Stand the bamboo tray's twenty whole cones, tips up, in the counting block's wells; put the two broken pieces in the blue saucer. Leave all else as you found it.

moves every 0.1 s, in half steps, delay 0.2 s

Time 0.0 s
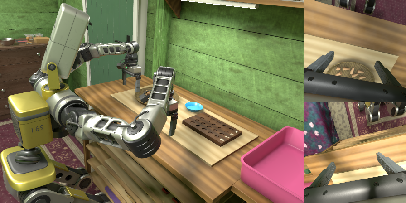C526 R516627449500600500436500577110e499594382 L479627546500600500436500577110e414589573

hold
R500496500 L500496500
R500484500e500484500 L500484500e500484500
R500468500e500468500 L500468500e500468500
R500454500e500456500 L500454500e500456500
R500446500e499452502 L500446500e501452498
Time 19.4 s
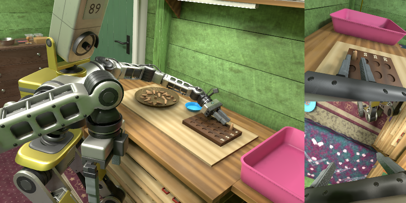C526 R480601349500600500523500597110e416568323 L598645505564542435427507433025e495603559

L425496562550508509500
L425500562553510512500
L417502568562514517500
L408502579574518522500
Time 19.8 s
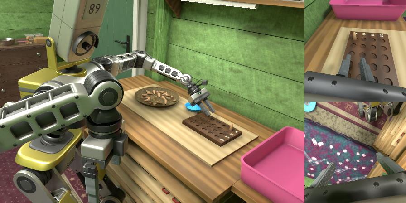C526 R480601349500600500523500597110e416568323 L581644518558566452423526442025e483591568

L400502588577522527500
L397502591577524533500
L396502592573526538500
L396500592569528542500
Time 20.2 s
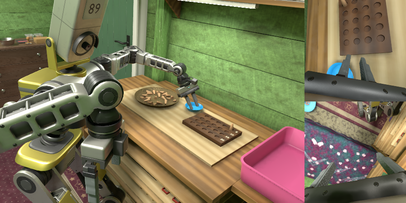C526 R480601349500600500523500597110e416568323 L560644536538591488410534472025e474588573

L394502591561528545500
L397506588553526543500
L414510574539518534500
L436516558524512524500e472506508
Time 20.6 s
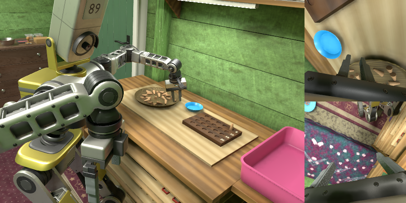C526 R480601349500600500523500597110e416568323 L538645555512596525401512502025e468588575

Re503504500 L464520538512506513500e480510504
L486520519
L496510507
L497506503
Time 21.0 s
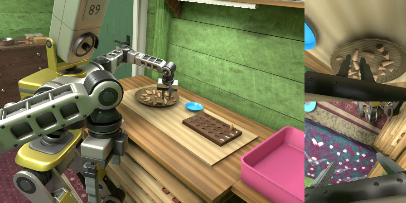C526 R480601349500600500523500597110e417569323 L530649563503593536400501508025e463590576

hold
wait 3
L501500498
hold
hold
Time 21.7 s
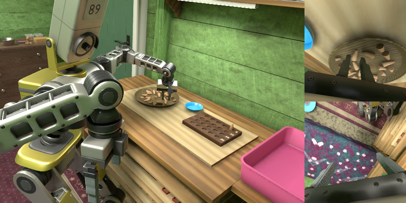C526 R480601349500600500523500597110e417569323 L529649564503593536400501508025e463590576

hold
L502504504500500500496
L501512508
L501518508
L499520510
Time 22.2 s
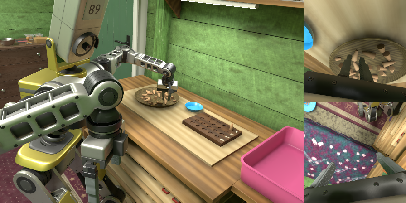C526 R480601349500600500523500597110e417569323 L530651565503593536400501508021e463590576

L501522508
L499524510
L502520507
L502512504
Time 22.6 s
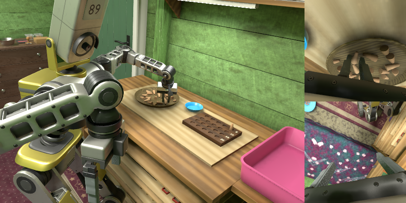C526 R480601349500600500523500597110e417569323 L530655566503593536400501508021e463590576

hold
hold
L500500500500500500491
hold
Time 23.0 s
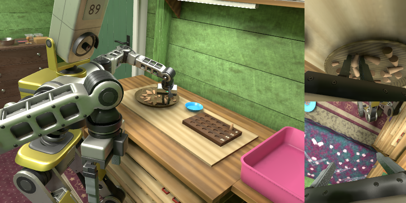C526 R480601349500600500523500597110e417569323 L530657567503593536400501508021e464590576

hold
hold
L500500500500500500496
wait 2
L500482500
L503464497497500500500
L520450477488496495500
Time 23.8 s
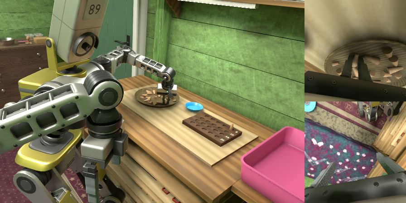C526 R480601349500600500523500597110e417569323 L530656567503593536400500508015e463590576

L541450456478492489500
L566460430465490480500
L583476411453488475500
L591488402443484474500
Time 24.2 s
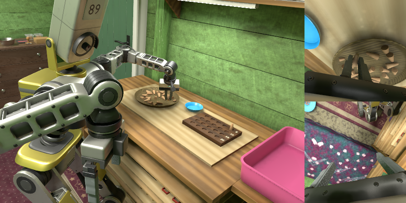C526 R480601349500600500523500597110e417569323 L538646558510597521400509502015e466589575

L592494400437482475500
L594498399433482476500
L594498399431484479500e543496484
Re497496500 L592500400429486484500e550496480
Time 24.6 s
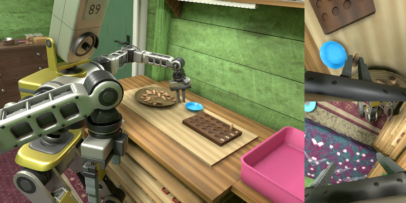C526 R480601349500600500523500597110e417569323 L557644537526594480404523483015e475589572

L591500402430486486500
L589498407433488489500
L586500410436490492500
L589502407440492493500
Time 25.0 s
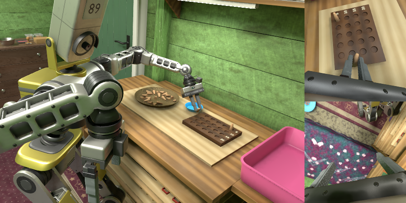C526 R480601349500600500523500597110e416568323 L574643518537575445408519465015e487590566

L589504407443494495500
L579508415453496496500
L562514429467498498500
L539518449483500498500
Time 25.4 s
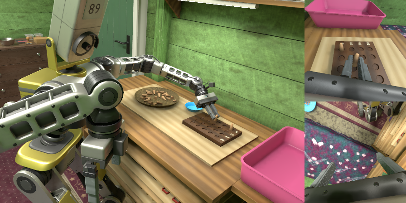C526 R480601349500600500523500597110e416568323 L593643499542544420411504455015e502601552

L521520470
L508512488
hold
hold
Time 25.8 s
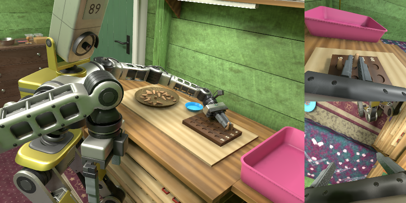C526 R480601349500600500523500597110e416568323 L600646489542534416411500455015e508607543

L500502500
L500502500499500502490
L500508500500500503500
L500514500500498506500
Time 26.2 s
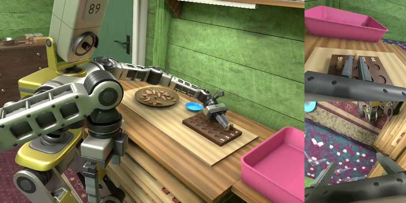C526 R480601349500600500523500597110e416568323 L600647489542534416411500455015e508607543

L500516500
L500514500
L501508498
L501504498500502500510
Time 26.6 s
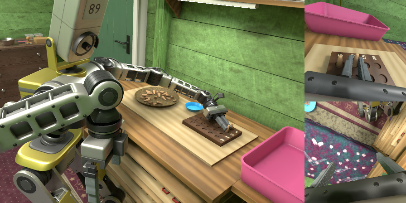C526 R480601349500600500523500597110e416568323 L600650489542535417411498454015e508608542

L500502500
hold
hold
hold
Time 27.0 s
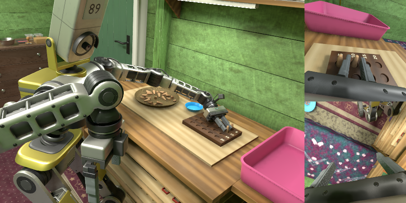C526 R480601349500600500523500597110e416568323 L600650489542535416411498455025e509608541

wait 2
L492492515
L481484531502498501500
L460474555505498512500
L437470570509500526500
L421476582517498541500
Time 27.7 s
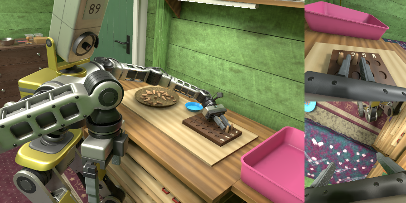C526 R480601349500600500523500597110e416568323 L596647495541538417411495454025e505605549

L411486584524494555500e449430559
L407494586530490563500
L407498586533486566500
L405502587538480565500
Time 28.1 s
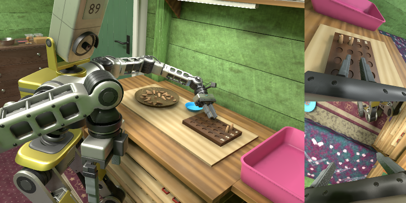C526 R480601349500600500523500597110e416568323 L580644511529559425418476449025e494592562

L404502589544478565500
L403502590550474565500
L404502592554470560500
L404500592556470554500
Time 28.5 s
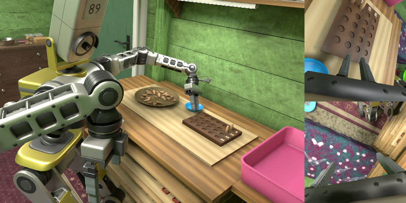C526 R480601349500600500523500597110e416568323 L558644531501588453447460425025e486586567

L403500590556470549500
L403502590555472540500
L407506589553474533500
L421512575540480524500
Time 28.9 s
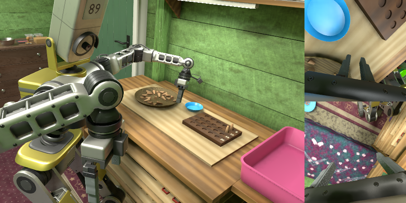C526 R480601349500600500523500597110e416568323 L538644550476596487477482404025e480586570

L441516552525488514500
L464518529512496508500
L481518513
L492512503
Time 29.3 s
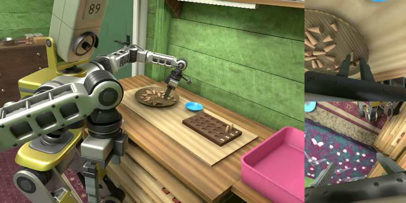C526 R480601349500600500523500597110e416568323 L525647562466594503488499401025e473588573

hold
hold
hold
L494516500
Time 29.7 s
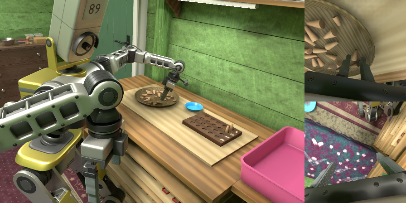C526 R480601349500600500523500597110e416568323 L523649563464593504488500401025e473588573

L489530501
L487534502
L490528502
L492520501
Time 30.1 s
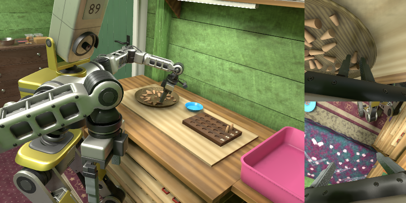C526 R480601349500600500523500597110e416568323 L522654563464593504488500401025e472589573

L494510500
hold
hold
L500500500500500500486
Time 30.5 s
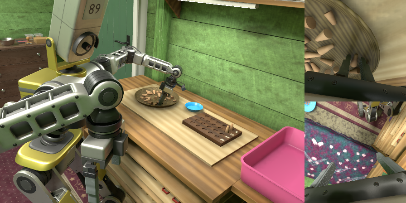C526 R480601349500600500523500597110e416568323 L521656563464593504488500401025e471589574

hold
hold
hold
hold
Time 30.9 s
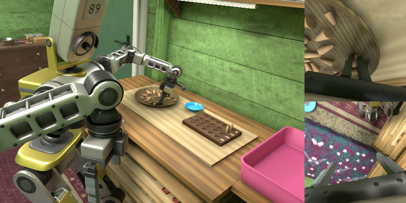C526 R480601349500600500523500597110e416568323 L520656563464593504488500401015e471589574

L500500500500500500496
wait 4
L501482498
L504464495498500499500
L521452479488506495500
L542448455475512489500
L567460426462520480500
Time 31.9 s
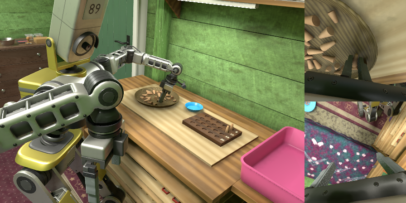C526 R480601349500600500523500597110e416568323 L524649560467594500485494401015e471589574

L583476408453524469500
Re500500500 L592490400448528462500e533486486
L594494399446530455500
L597496398447530448500
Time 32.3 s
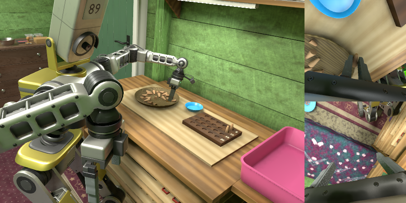C526 R480601349500600500523500597110e416568323 L538644543483595475466471411015e477587571

L594500399448528444500
L595500397452526439500
L594500399455522436500
L594500401459518435500
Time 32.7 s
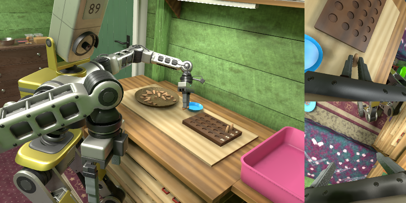C526 R480601349500600500523500597110e416568323 L558643521509581442435461435015e484587568

L593500403464514434500e548524470
L593500403470510437500
L590504406475506441500
L578510417481504452500
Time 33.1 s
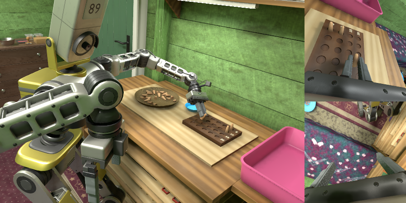C526 R480601349500600500523500597110e416568323 L580643498534549420413485454015e494592561

L563514430486500464500
L542516449493498481500
L522518469498498493500
L509512487
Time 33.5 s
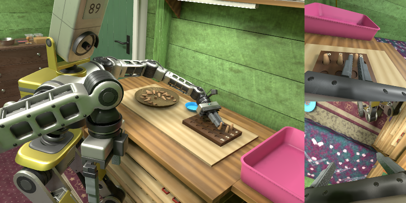C526 R480601349500600500523500597110e416568323 L591645485542534416411500455015e503603551

hold
hold
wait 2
L500506500501500498490
L498512499500502497500
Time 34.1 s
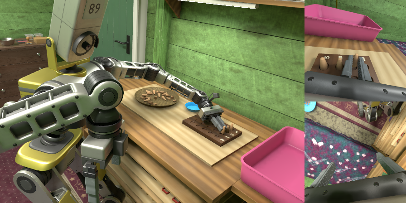C526 R480601349500600500523500597110e416568323 L593647483543534416411500455015e504604549

L498514499
L500514500500500500500
L500510500
L500506500500500500510
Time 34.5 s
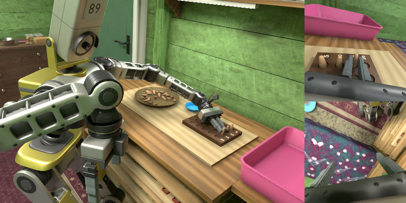C526 R480601349500600500523500597110e416568323 L592649483542534416411501455014e504606549

hold
hold
hold
hold
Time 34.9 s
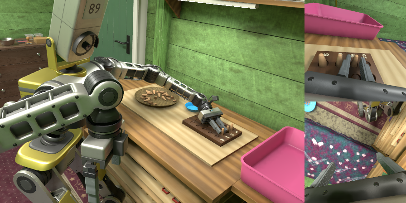C526 R480601349500600500523500597110e416568323 L592650483542534416411501455024e504606548

hold
L492492515
L482484532500498503500
L469474563498494517500
L459472584494490534500
L454476595491482553500
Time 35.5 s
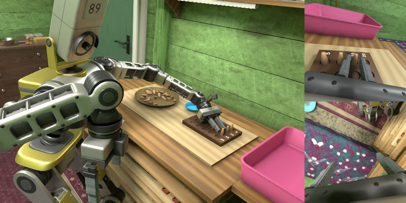C526 R480601349500600500523500597110e416568323 L589647490542536417412497454024e500603554

L453486594490476566500
L454494592491472569500
L456498589492468570500
L459500586494464571500
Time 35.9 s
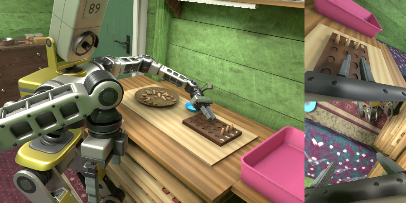C526 R480601349500600500523500597110e416568323 L579643510538548421431458442024e491594564

L460498585494460571500
L460500585495456570500
L459502584495454570500
L459502584498450570500
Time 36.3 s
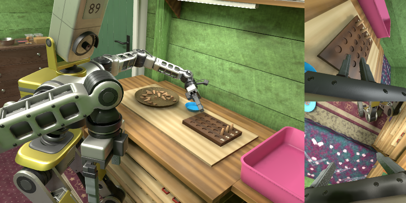C526 R480601349500600500523500597110e416568323 L572643526532561427472433432024e484590568

L459500584499448568500
L459500584502444565500
L459502586503442564500
L459502586506440561500
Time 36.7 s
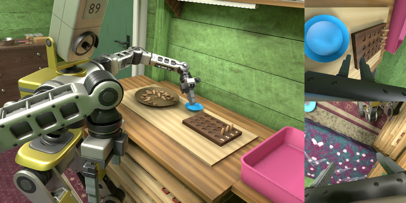C526 R480601349500600500523500597110e416568323 L562643547523575438540435436024e479588571

L458502588507438559500
L455502591508436555500
L453502597511434552500
L450504603513432549500
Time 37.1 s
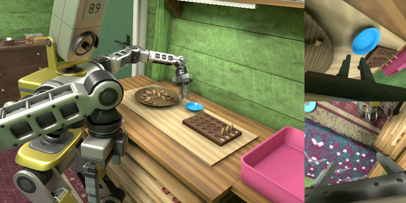C526 R480601349500600500523500597110e416568323 L554644563514585449582461458024e477588572

L449506604513434546500
L458512585511452533500
L470516559507472519500
L485520529505488507500
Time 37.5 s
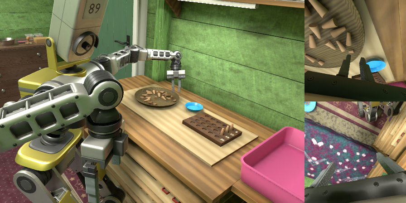C526 R480601349500600500523500597110e416568323 L543645585506592461600495502024e477588571

L495520509
L498514499
hold
hold
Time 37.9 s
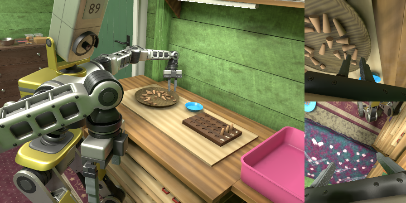C526 R480601349500600500523500597110e416568323 L540649590504593464599500510024e478588571

hold
L505516494
L506530490
L505534486
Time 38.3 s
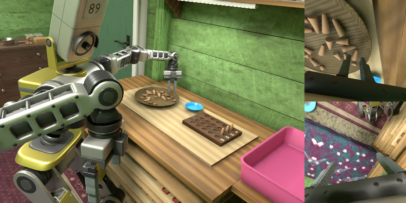C526 R480601349500600500523500597110e416568323 L541651589504593465600500510024e478589571

L502528489
L501520493
L500510497
L501504498
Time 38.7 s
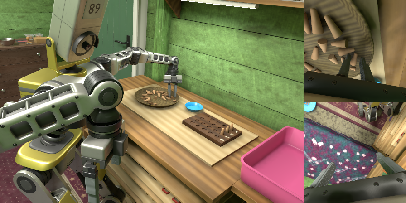C526 R480601349500600500523500597110e416568323 L541656587504593465600500510024e478590571

hold
hold
L500500500499502502486
hold
L500500500500500500500
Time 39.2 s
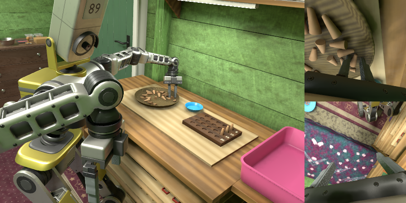C526 R480601349500600500523500597110e416568323 L541657587504593464600500510024e479590571

hold
hold
hold
L500484500
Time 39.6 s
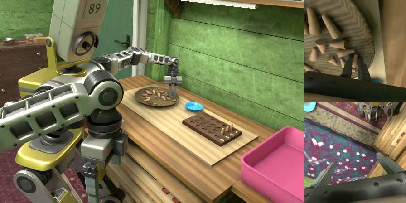C526 R480601349500600500523500597110e416568323 L541656587504593464600500509015e479590571

L501466496500502500500
L510450474497516492500
L521448449492532479500
L533460420489550467500
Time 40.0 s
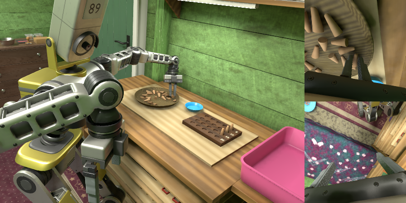C526 R480601349500600500523500597110e416568323 L542650585504593463600498505015e477589572

L541476398486560458500
L542486391485566453500
L541492395487564448500
L540496399491562444500
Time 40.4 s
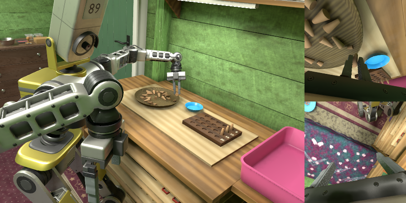C526 R480601349500600500523500597110e416568323 L549644568511588453592474472015e474588573

L539498404492560442500
L539500407493558441500
L538500408496556438500
L538500408498554435500
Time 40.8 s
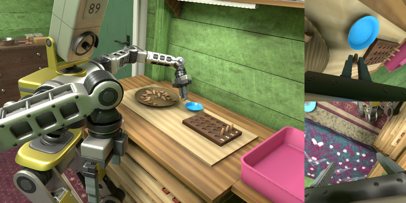C526 R480601349500600500523500597110e416568323 L557643547520578441553440440015e475589572

L536500410500550433500
L536500410500548433500
L537498412503544433500
L537500412504540432500e532508485
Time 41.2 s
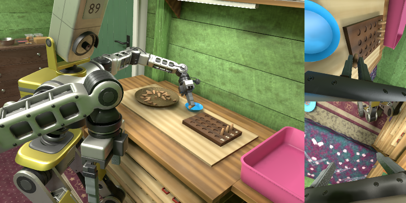C526 R480601349500600500523500597110e416568323 L566643525530563429487429431015e480591570

L535500411505538430500e534508482
L536498410507534432500
L538500408508530433500
L539502404509528431500
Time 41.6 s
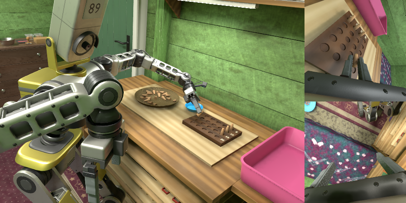C526 R480601349500600500523500597110e416568323 L572643508536551422442446439015e487593566

L540502402509526431500
L538506408507520443500
L533512420506512457500
L525514444503506476500
